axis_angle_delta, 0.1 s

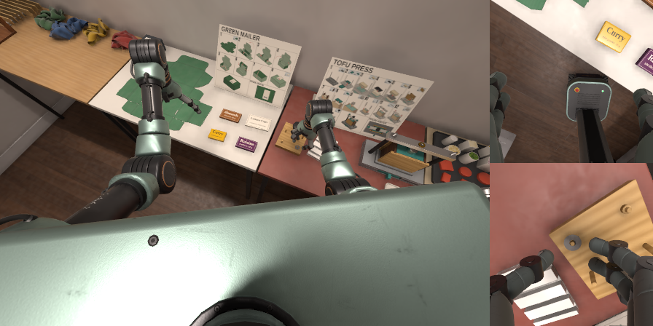R 505 -310 79, 0 0 -100, 89 47 0, 36, tips 0 -27 145, 12 26 146, -12 26 147. L 589 193 265, 0 0 -100, 0 -100 0, 126, tips 0 75 145, 12 -74 147, -12 -74 147. Base. Camera 113 -7 832, 39 -4 -92, -11 -99 0

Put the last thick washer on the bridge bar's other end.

right position: 0.0 0.0 -0.4; thumb: 0.0 0.0 0.0; index: 0.0 0.0 0.0; middle: 0.0 0.0 0.0
base: 0.0 0.0 0.0
